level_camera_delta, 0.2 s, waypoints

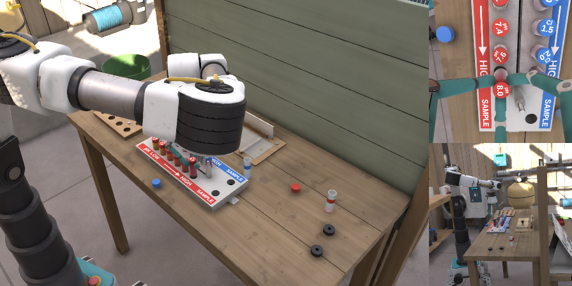R -89 734 804, 0 100 0, 97 0 22, 16, tips 0 -14 198, 13 8 199, -13 8 199. Base. Camera 814, -2 64 77, 100 4 0

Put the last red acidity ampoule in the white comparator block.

R499504500500500500485t500512497i482492493m518492493 B500500500
